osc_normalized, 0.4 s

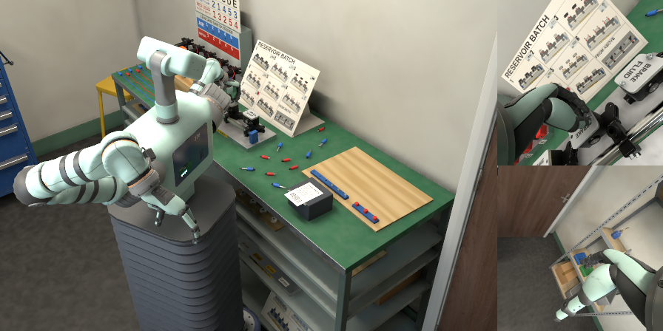R 353 -433 505, 0 0 -100, 100 0 0, 81, tips 13 -10 103, 18 89 104, 3 90 105. L -151 645 126, -3 0 -100, -39 -92 1, 3, tips 13 -31 104, 20 -48 105, 6 -46 105. Base. Camera 901 -1059 1284, -40 69 -60, 88 48 -4

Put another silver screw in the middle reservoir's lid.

[0.000, 0.000, 0.000, 0.000, 0.000, 0.000, -1.00, 0.000, 0.000, 0.000, 0.000, 0.000, 0.000, 0.000, 0.000, 0.000, 0.003, 0.002, -0.031, 0.000, 0.000, 0.000, 0.96, 0.000, 0.000, 0.000, 0.000, 0.000, 0.000, 0.000, 0.000, 0.000, 0.000, 0.000, 0.000]
